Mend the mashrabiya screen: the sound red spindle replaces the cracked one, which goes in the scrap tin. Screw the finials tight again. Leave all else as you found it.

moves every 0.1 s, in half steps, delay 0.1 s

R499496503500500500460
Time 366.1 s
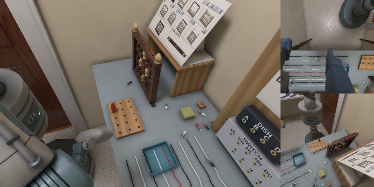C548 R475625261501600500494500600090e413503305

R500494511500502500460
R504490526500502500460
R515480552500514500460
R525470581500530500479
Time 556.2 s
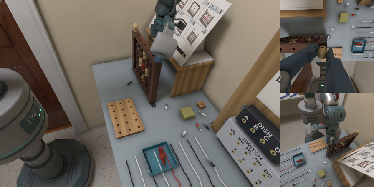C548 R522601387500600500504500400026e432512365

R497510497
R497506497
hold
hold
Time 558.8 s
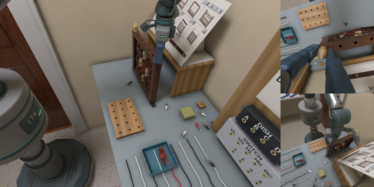C548 R524603393499600500538500592026e435517368

R510500492499612498500
R508500488499614498500
R505500487499614498500
R503500486497614499500
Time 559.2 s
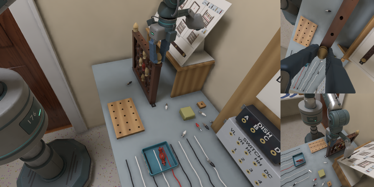C548 R525603391500600501594500534026e436517367

R498500486497614499500
R496500486497612499500
R493500488497612499500
R491500489498610501500
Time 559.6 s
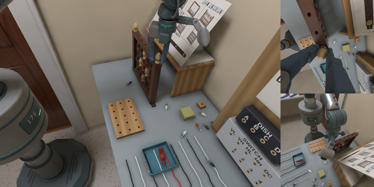C548 R525603388500600501589500454026e435516366

R490500491498594501500
R491500493498570501500
R494500496498538501500
R497500497498514501500
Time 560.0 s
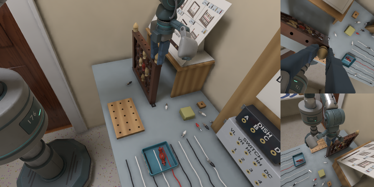C548 R524603387500600501550500413026e434514365

hold
hold
R499500498500500500514
hold
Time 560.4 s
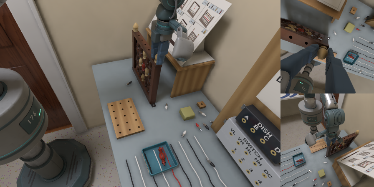C548 R524603387500600500544500410026e434514365

hold
hold
R497494499499494498500
R501492497499474498500
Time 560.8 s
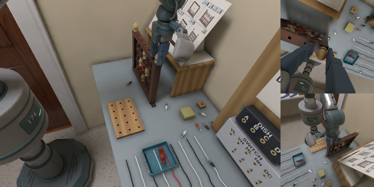C548 R524603387500600500544500410040e434514365

R506492500500452500500
R510494502500424500500
R508496508500404500500
R505498513502396499500
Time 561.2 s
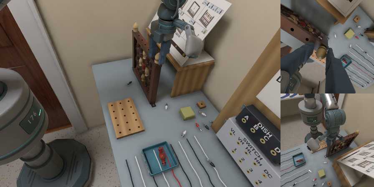C548 R525602387500600500571500429040e435516366

R504498514502394499500
R500498515502394499500
R495496515500394500500
R493496514500394500500
